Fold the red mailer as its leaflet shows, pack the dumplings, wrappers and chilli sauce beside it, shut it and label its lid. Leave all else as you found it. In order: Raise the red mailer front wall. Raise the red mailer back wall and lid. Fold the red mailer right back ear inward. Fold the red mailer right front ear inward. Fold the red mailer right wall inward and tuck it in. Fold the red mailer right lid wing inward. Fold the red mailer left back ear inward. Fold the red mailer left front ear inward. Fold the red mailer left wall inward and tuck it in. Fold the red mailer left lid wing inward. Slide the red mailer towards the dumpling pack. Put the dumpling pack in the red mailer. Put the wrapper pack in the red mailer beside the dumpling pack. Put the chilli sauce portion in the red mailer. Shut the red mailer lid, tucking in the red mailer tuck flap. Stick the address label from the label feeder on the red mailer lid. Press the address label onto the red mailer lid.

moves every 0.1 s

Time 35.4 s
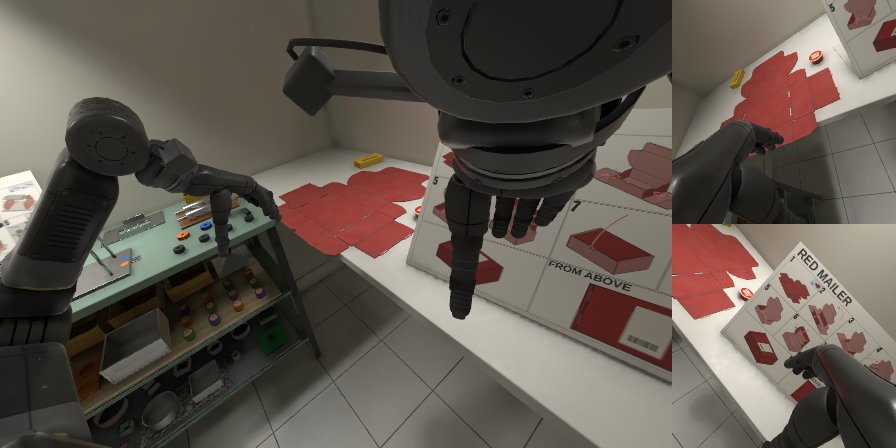C532 R523543294500600500558500581096t515488623i521606624m504606625r487607622l472604602e576508233 L449555341500600500442500419096t515512623i521394624m504394625r487393622l472396602e380556297 E537519

R500499498 L500499499
E493510
E475533
E455559
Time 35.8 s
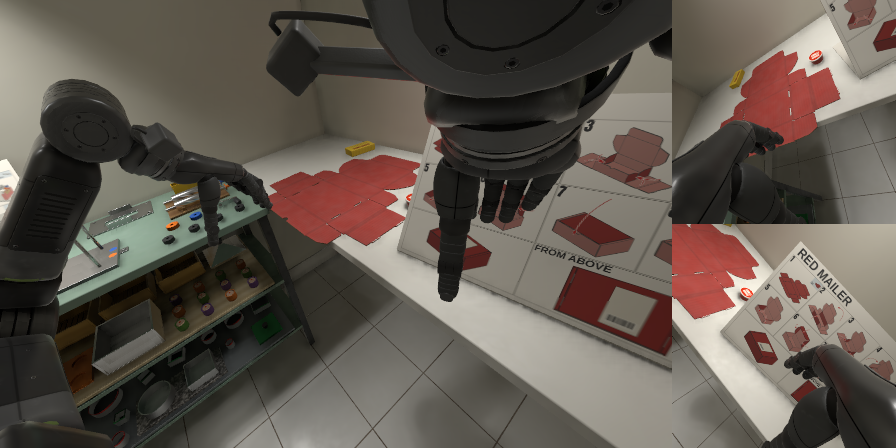C537 R519542296500600500554500584096t515488623i521606624m504606625r487607622l472604602e575506238 L443553339500600500446500416096t515512623i521394624m504394625r487393622l472396602e377554291 E534523

L501498498 E444573
E451565
hold
R501499499
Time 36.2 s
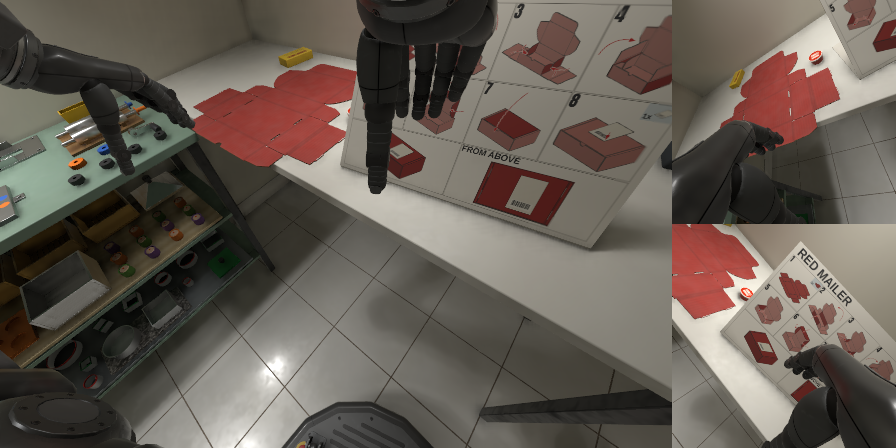C553 R506536302500600500537500593096t515488623i521606624m504606625r487607622l472604602e572500256 L423547329500600500463500407096t515512623i521394624m504394625r487393622l472396602e367548270 E523537

hold
hold
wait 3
R500497498 L500497498
R500493497501500500500e498495499 L500493498e499496498
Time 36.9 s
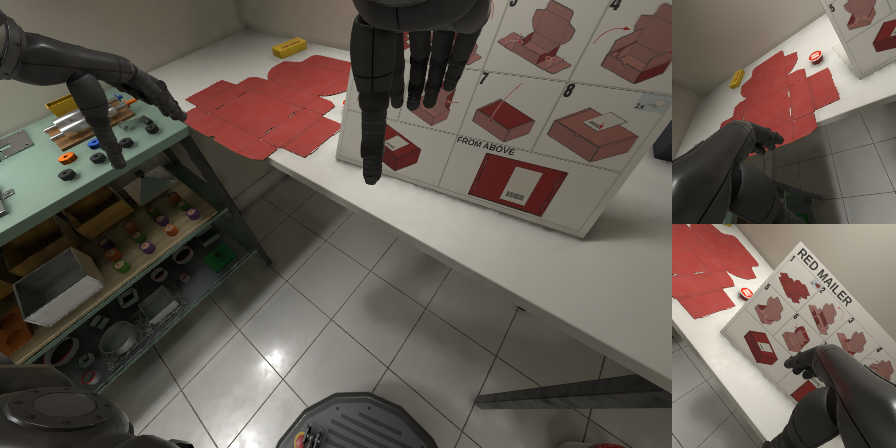C553 R505535302500600500536501593096t515488623i521606624m504606625r487607622l472604602e572500257 L422547329500600500464500407096t515512623i521394624m504394625r487393622l472396602e366548269 E522538

R500486497e497489497 L500486497501500500500e498487495
R500479496e496482494 L500478497e497476492
R500474496e495479493 L500473496501500500500e496468489
R500472497e495478493 L500471498e496463488
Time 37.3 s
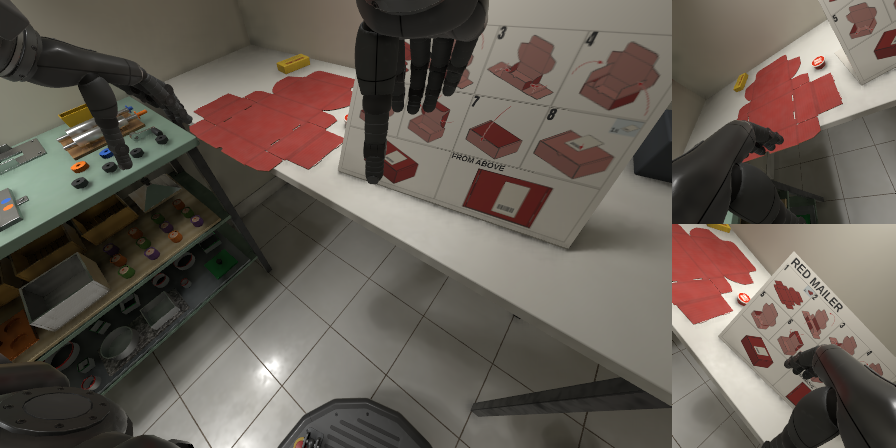C552 R507535305500600500536500593096t515488623i521606624m504606625r487607622l472604602e573501258 L424547332500600501464501407096t515512623i521394624m504394625r487393622l472396602e367547271 E522538

R500474499501500500500e495478493 L501474499e496464488
R501479499e496479494 L501479499e496468489
R501479500e496478493 L501478499e496466487
R501479499e496479494 L501478499e496467488
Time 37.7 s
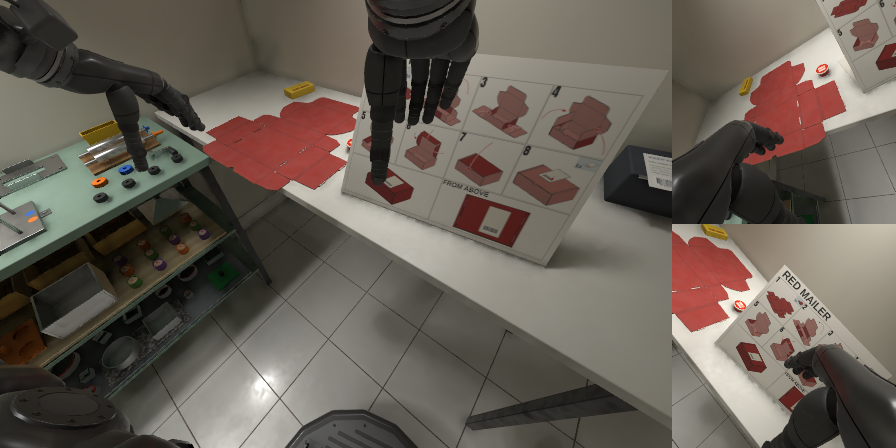C549 R510538311500600501537499593096t515488623i521606624m504606625r487607622l472604602e574504261 L427549339500600501463501407096t515512623i521394624m504394625r487393622l472396602e368543273 E522538

R501478498e496479494 L501478499e496466488
R501479499e496478494 L501479499e497466489
R501477500500500500500e496477494 L500477499e497463488
R501477499e496477494 L500476499e497461488
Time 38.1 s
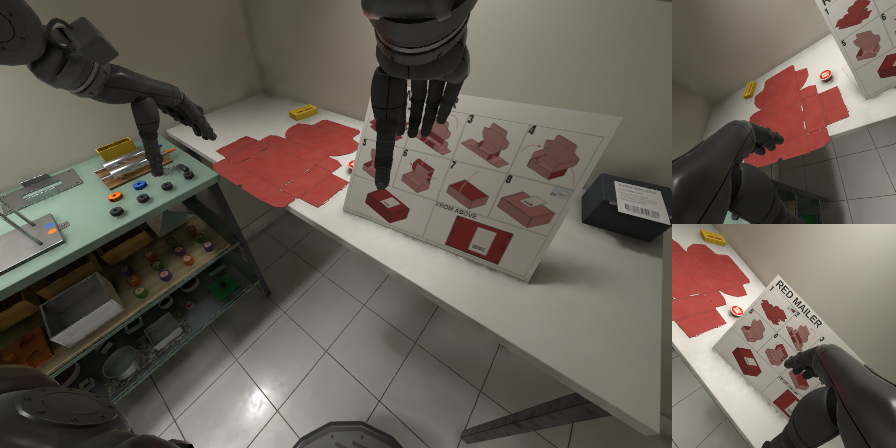C546 R512540317500600501537499593096t515488623i521606624m504606625r487607622l472604602e576506264 L430552345500600501463501407096t515512623i521394624m504394625r487393622l472396602e370539275 E522538

R500476499e496476494 L501475500e498460489
R501477499e496476494 L501476500e499462490
R501478500e496478495 L501478500e499465492
R501478500e496478495 L501477500e499465492
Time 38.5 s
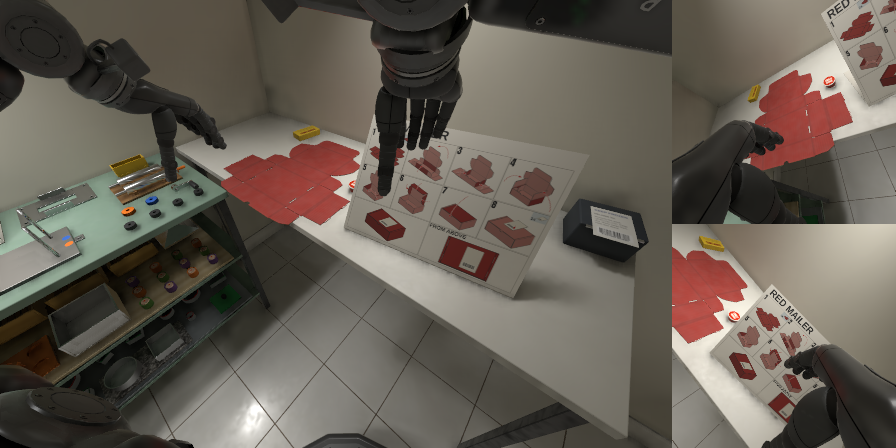C544 R515543323500600501537499593096t515488623i521606624m504606625r487607622l472604602e577509267 L432554351500600501463501407096t515512623i521394624m504394625r487393622l472396602e372535277 E522538

R501478500e496477496 L502477500e500466493
R502477500e496477496 L502477500e500466494
R502477500499500500500e497477496 L501477500e501466495
R502480500e497478497 L501480500500500500500e500469495
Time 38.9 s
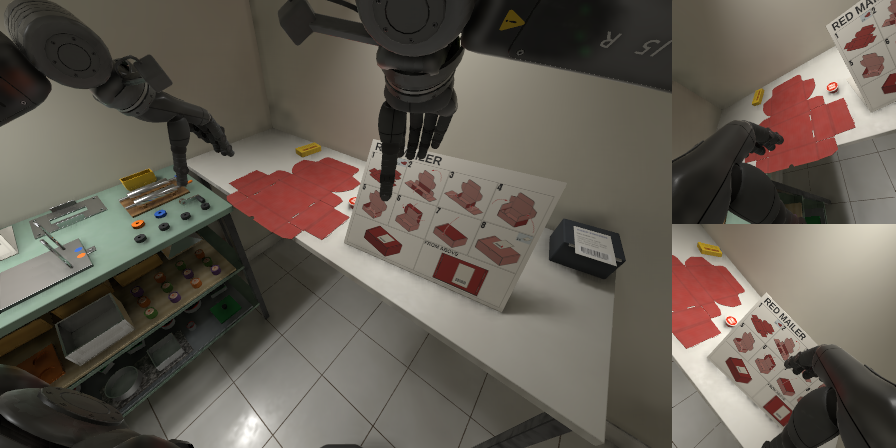C542 R517545328500600501538499593096t515488623i521606624m504606625r487607622l472604602e578511269 L435556356500600501462501407096t515512623i521394624m504394625r487393622l472396602e374531279 E522538

R501486500e498483499 L501486500e500476497
Re499491500 L502492500499500500500
R501498500500500501500 L501497500
hold
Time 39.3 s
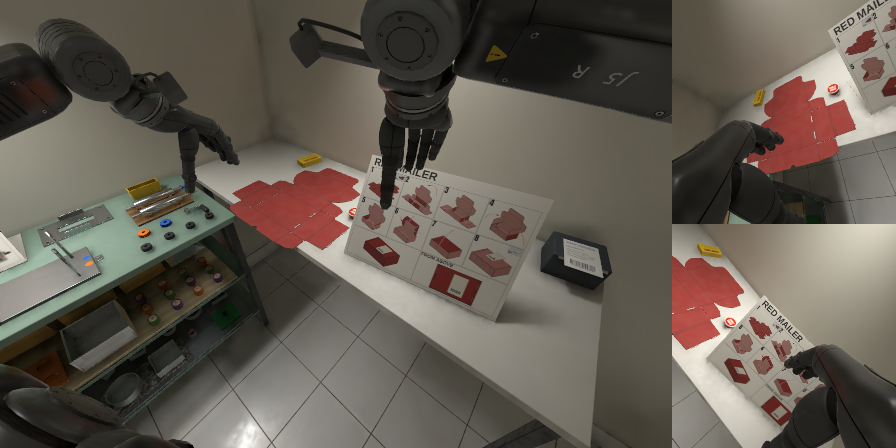C541 R518548330500600500538500593096t515488623i521606624m504606625r487607622l472604602e579513271 L436559359500600500462500407096t515512623i521394624m504394625r487393622l472396602e375530281 E522538

hold
hold
hold
hold
B500503498
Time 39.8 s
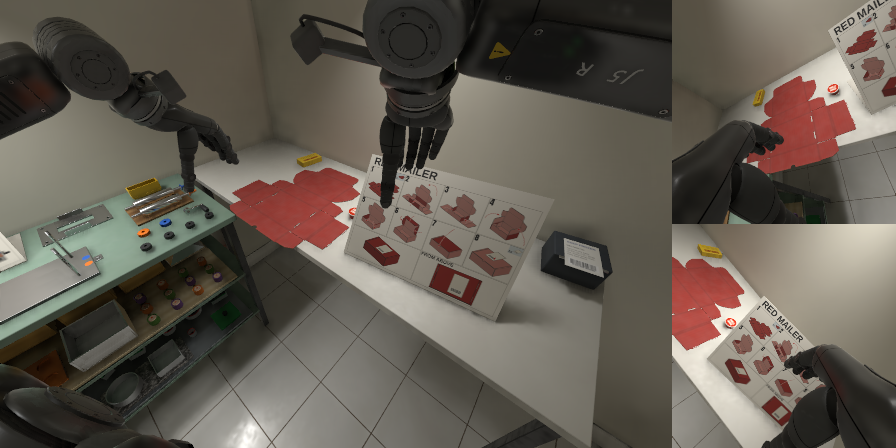C541 R518548330499600500538500593096t515488623i521606624m504606625r487607622l472604602e579513271 L435559359500600500462500407096t515512623i521394624m504394625r487393622l472396602e375530281 E522538

B501509495
B502515491
B503521488
B504527485
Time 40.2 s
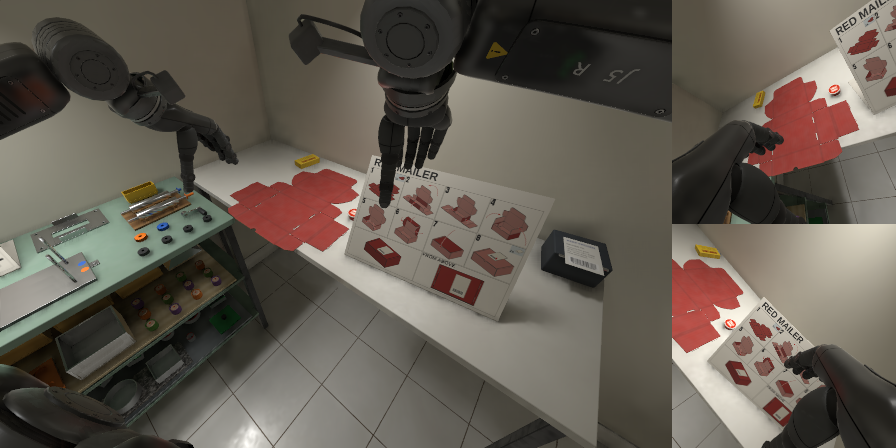C541 R518548331499600500538500593096t515488623i521606624m504606625r487607622l472604602e578513272 L435559359500600500462500407096t515512623i521394624m504394625r487393622l472396602e374531281 E522538

B505533483
L501499500 B506537480
B507542476
B508546474
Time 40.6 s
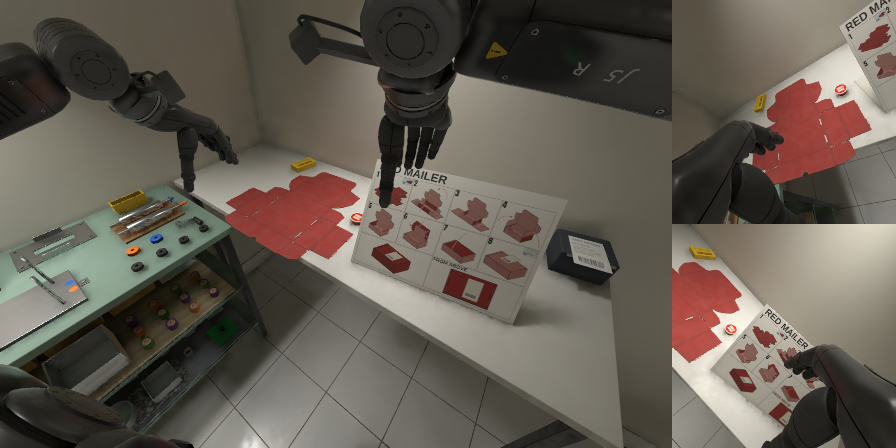C541 R518548331499600500538500593096t515488623i521606624m504606625r487607622l472604602e578513272 L435559359500600500462500407096t515512623i521394624m504394625r487393622l472396602e374531281 E522538

B508549472
B508553470
B509555469
B510558468
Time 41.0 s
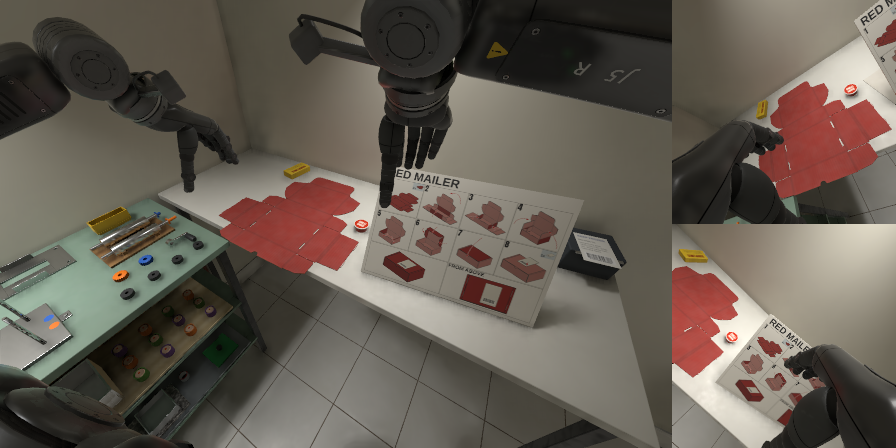C541 R518548330500600500538500593096t515488623i521606624m504606625r487607622l472604602e579513271 L435559359500600500462500407096t515512623i521394624m504394625r487393622l472396602e375530281 E522538

B510561466
B510560466
B510561466
B510561466
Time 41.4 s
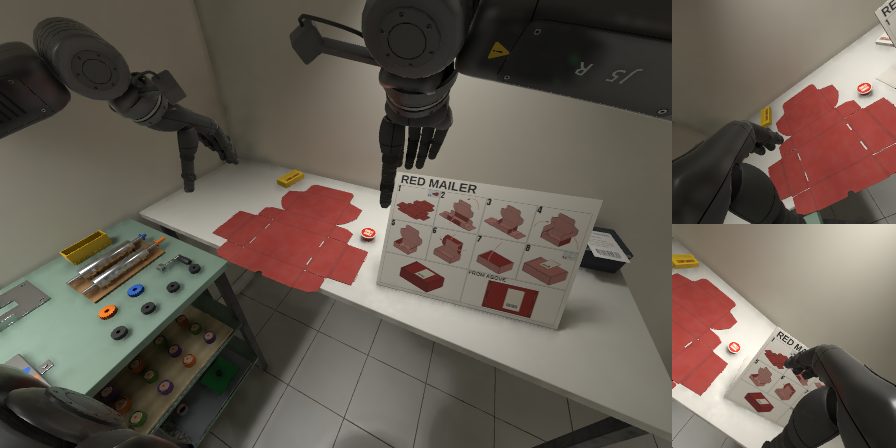C541 R518548330500600500538500593096t515488623i521606624m504606625r487607622l472604602e579513271 L436559359500600500462500407096t515512623i521394624m504394625r487393622l472396602e375530281 E522538

B510560466
B510559466
B509558467
B509555469
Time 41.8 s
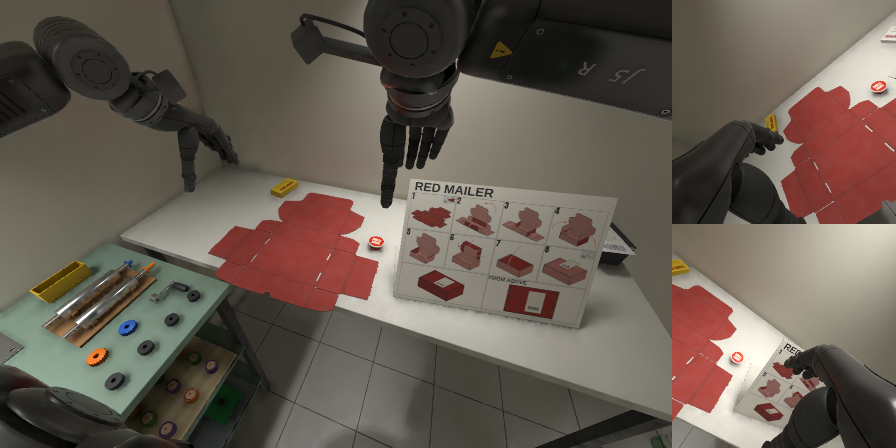C541 R518548330499600500538500593096t515488623i521606624m504606625r487607622l472604602e579513271 L436559359500600500462500407096t515512623i521394624m504394625r487393622l472396602e375530281 E522538

B508552471
B508548474
B507544475
B506539478
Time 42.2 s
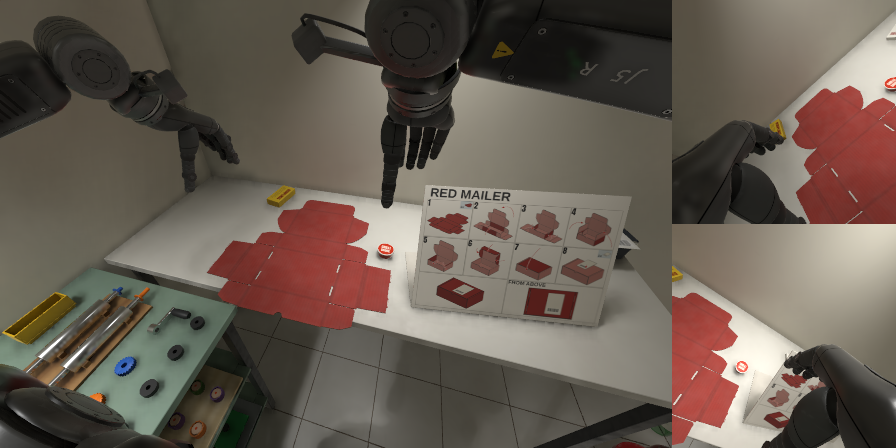C541 R518548330500600500538500593096t515488623i521606624m504606625r487607622l472604602e580513271 L436559359500600500462500407096t515512623i521394624m504394625r487393622l472396602e376530280 E522538

B505535480
B505530483
B504525486
B503518490
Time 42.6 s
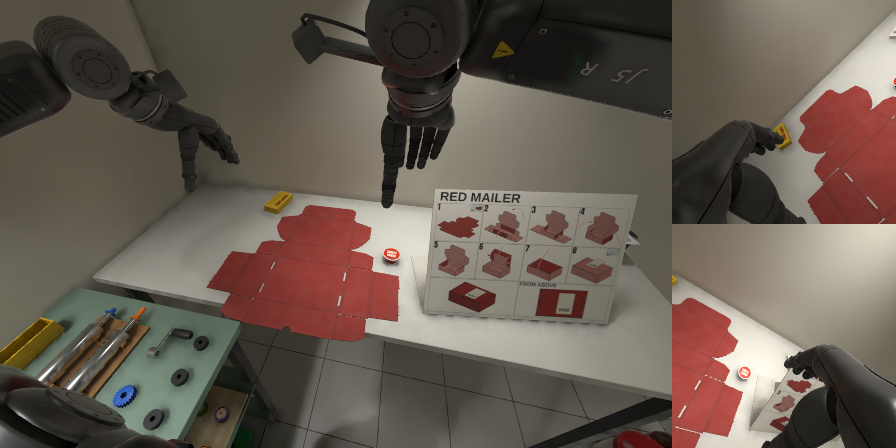C541 R518548330500600500538500593096t515488623i521606624m504606625r487607622l472604602e580513271 L436559358500600500462500407096t515512623i521394624m504394625r487393622l472396602e376530280 E522538

B502513493
B501507496
hold
hold
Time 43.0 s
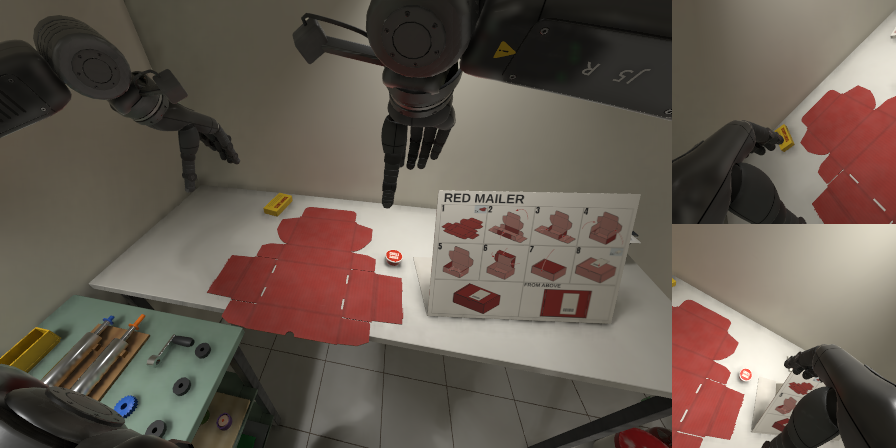C541 R519548330499600500538500593096t515488623i521606624m504606625r487607622l472604602e580513270 L436559358500600500462500407096t515512623i521394624m504394625r487393622l472396602e376530280 E522538

hold
hold
hold
hold
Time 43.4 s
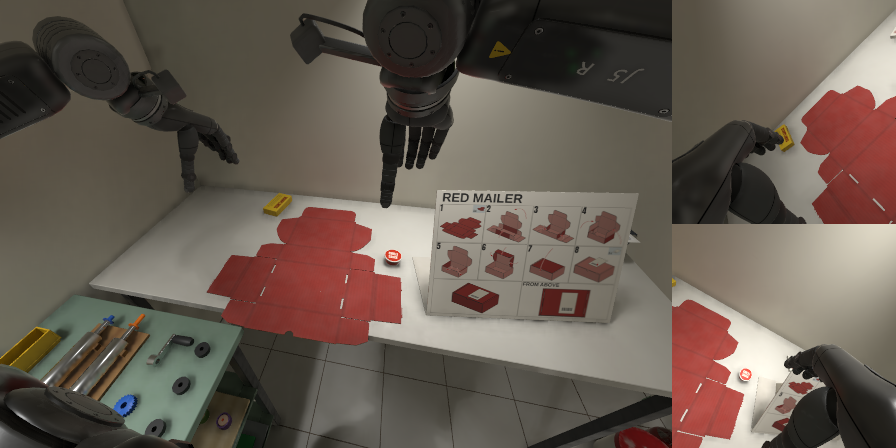C541 R518548330499600500538500593096t515488623i521606624m504606625r487607622l472604602e579513271 L436559359500600500462500407096t515512623i521394624m504394625r487393622l472396602e375530281 E522538

hold
hold
hold
Rt518509502i501507497m500503500r500501500
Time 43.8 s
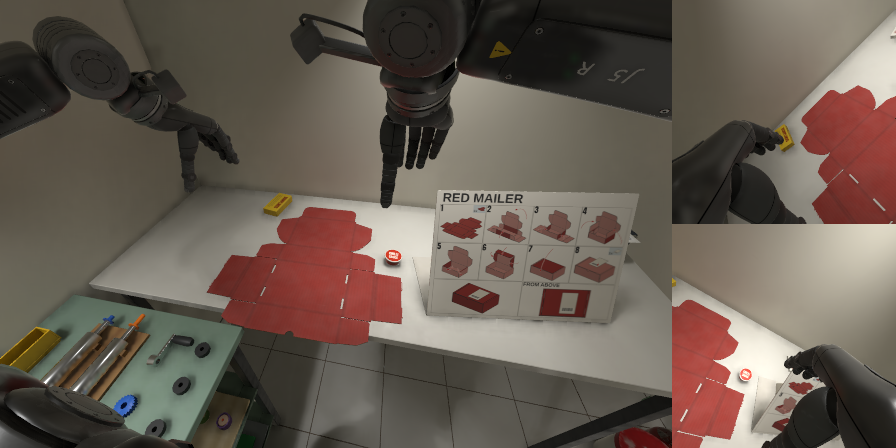C541 R518548330499600500538500593096t515488623i521606624m504606625r487607622l472604602e579513271 L436559359500600500462500407096t515512623i521394624m504394625r487393622l472396602e375530281 E522538

Rt548539497i502520490m500516497r499508497l499502499
Rt558569479i504529482m500529491r498521491l496506496
Rt535586459i505530476m500537482r497525486l492512490
Rt496576457m501528481r496525482l491514488
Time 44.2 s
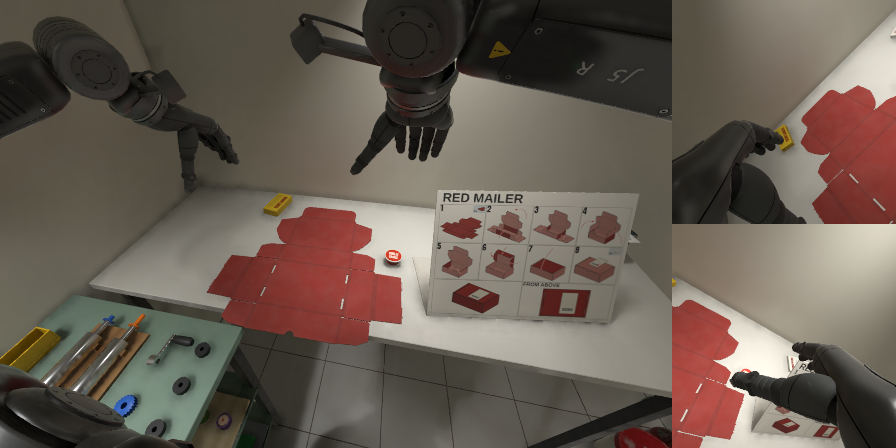C541 R518548330499600500538500593066t579555604i525634607m504638616r485627613l468610599e579513271 L436559359500600500462500407096t515512623i521394624m504394625r487393622l472396602e375530281 E522538

Rt481546472r497516487l492513487
Ri500503496r499506495l496505495
Rt491505499i501498502m500492507r500498501l498502497
Rt493495509i502492508m500452524r501471518l501491507
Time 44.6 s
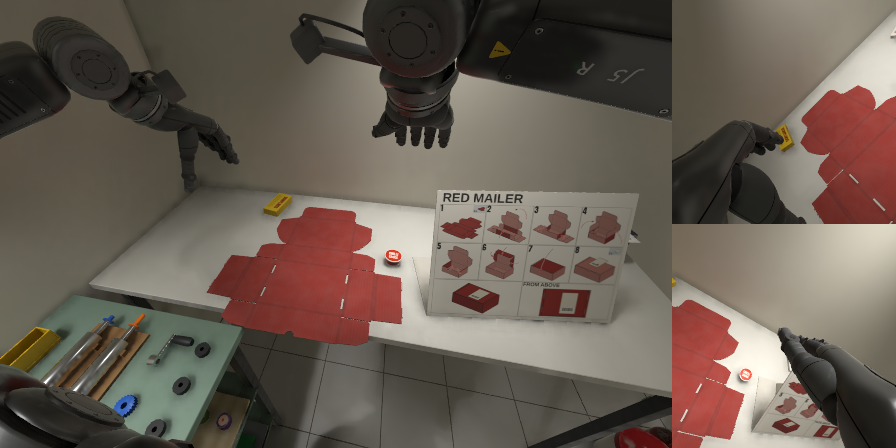C541 R518548330499600500538500593029t560601577i526639603m505649606r483640602l461620589e579513271 L436559359500600500462500407096t515512623i521394624m504394625r487393622l472396602e375530281 E522538

Rt488487515i503483513m500404505r505420511l506455517
Rt481481515i502477514m501404456r507403469l515423495
Rt481485508i501484509m501445438r505434443l516432460
Rt486492503i500494503r502480450l518470455
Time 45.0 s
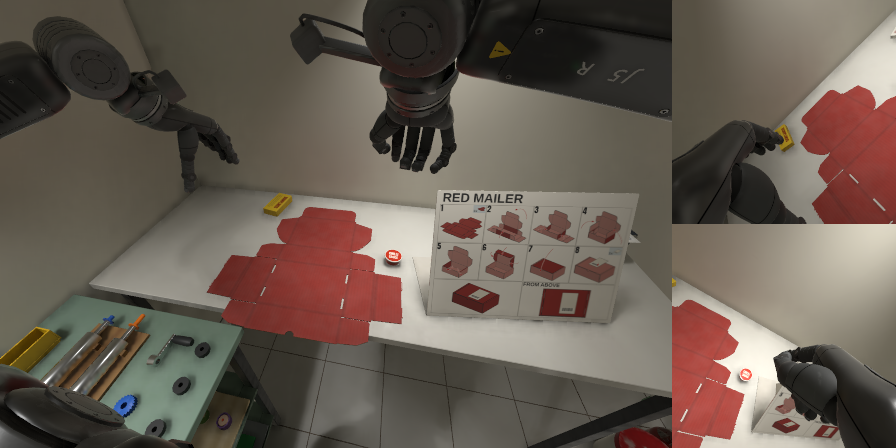C541 R518548330499600500538500593000t539583594i529612622m505540578r490537581l475541584e579513271 L436559359500600500462500407096t515512623i521394624m504394625r487393622l472396602e375530281 E522538

Rt494497500i500498500l505496474
Rt499497501i500501499m500500496l499500489
Rt500497501i500500499r500500498l499500495
R499501499500500501500t500498500i501503498l500501498
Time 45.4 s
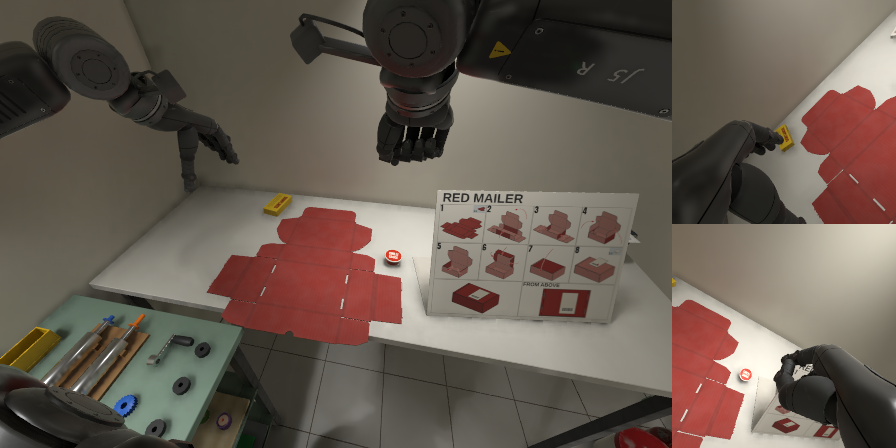C541 R518548330499600500538500593000t533579595i528607624m505540564r490537559l478537556e579513271 L436559359500600500462500407096t515512623i521394624m504394625r487393622l472396602e375530281 E522538

R496505499499500503500l501501499
R491511498497499507500t499500500
R486518498496499511500i500504498
R480524496494499515500i500504498e504516508
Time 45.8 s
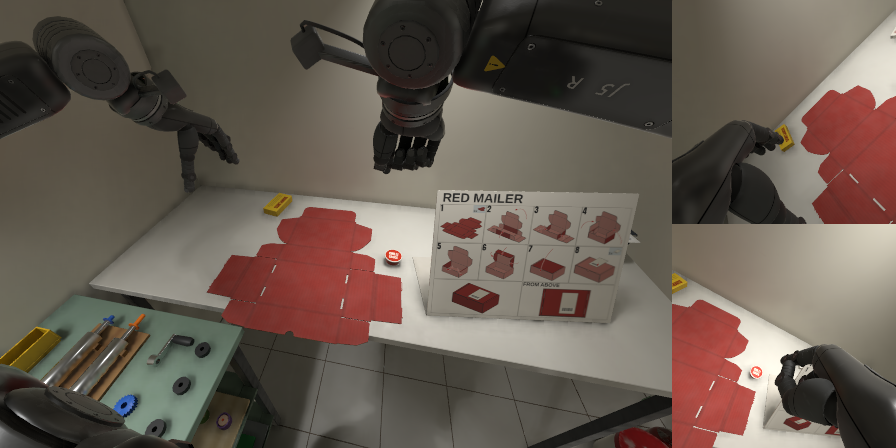C541 R514552330492600497537506593000t533578595i529606624m505540564r490537559l478538555e580516273 L436559359500600500462500407096t515512623i521394624m504394625r487393622l472396602e375530281 E522538

R474528494492499520500e505520509
R468530491490500524500e506525510
R463532487487501527500e507533512
R459530483485502531500e507537512
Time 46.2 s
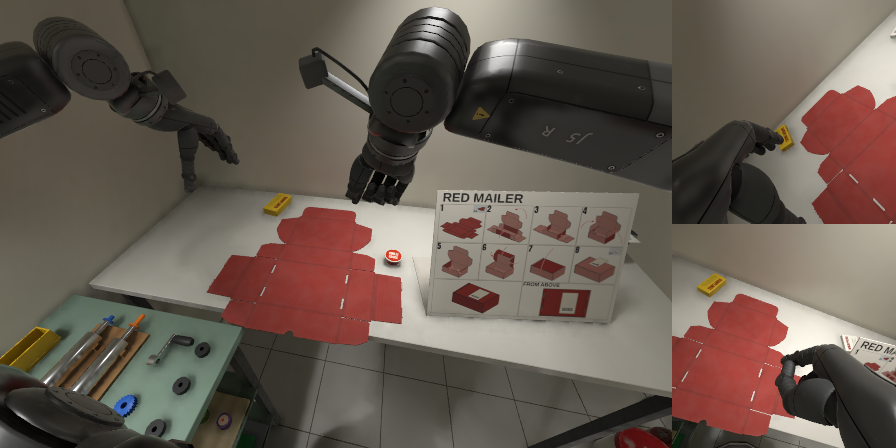C541 R501563326463591484531528591000t532578595i528606624m505540564r490537559l478538555e582525277 L436559359500600500462500407096t515512623i521394624m504394625r487393622l472396602e375530281 E522538

R456528478481504534500e508541511
R454524474477507537500e507545510
R453516472473509539500e507550508
R454509471468511541500e506556506
